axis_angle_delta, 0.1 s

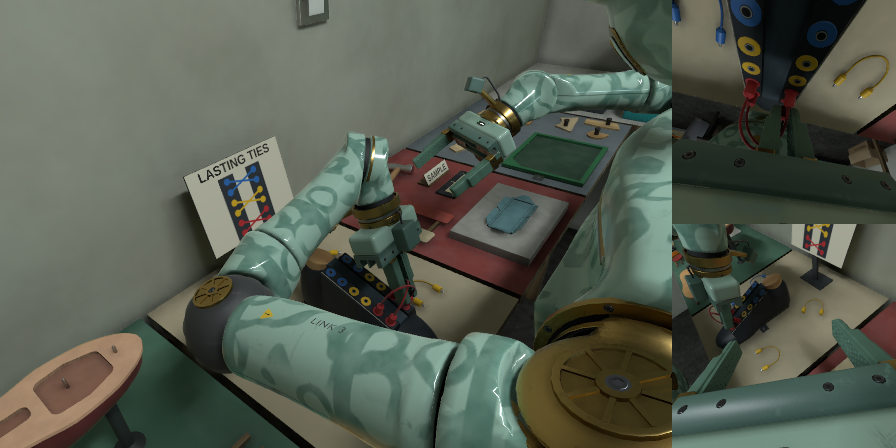R 440 -205 190, 40 75 -53, 88 -48 -2, 110. L 378 -10 90, -40 1 -92, 4 -100 -3, 9. Base. Camera 127 432 549, 55 -63 -55, -77 -64 -3

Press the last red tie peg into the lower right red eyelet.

right position: 0.0 0.0 0.0
left position: 0.2 0.0 -0.8; rotation: 0.48 -0.51 0.71 0.4; gripper: 0.0
base: 0.0 0.0 0.0
